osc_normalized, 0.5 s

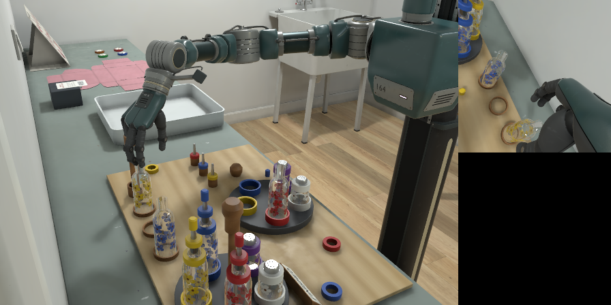R 722 -84 177, -1 0 -100, 82 57 -1, 68, tips 15 5 125, 24 88 125, 6 88 125, -10 40 66, -22 39 60. Base. Camera 930 747 621, -39 -79 -47, -90 44 0

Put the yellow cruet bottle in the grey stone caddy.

[0.130, -0.095, -0.131, 0.000, 0.000, 0.000, -0.42, 0.000, 0.000, 0.000, 0.000, 0.000, 0.000, 0.000, 0.000, 0.000, 0.000, 0.000, 0.000, 0.000, 0.000, 0.000, 0.000, 0.000, 0.000]
